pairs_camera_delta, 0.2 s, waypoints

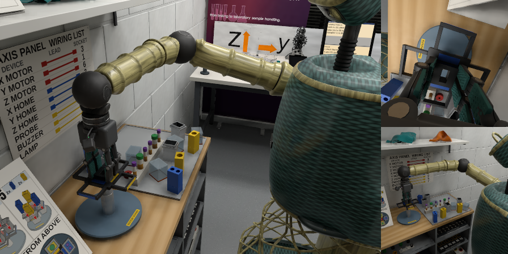R -235 115 796, -3 87 50, -95 -18 25, 40. Camera 653, 3 -88 -48

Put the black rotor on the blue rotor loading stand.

position x=+0 y=+2 z=+1 rotation rx=-0.1 ry=-0.1 rz=-0.1 grip=-8
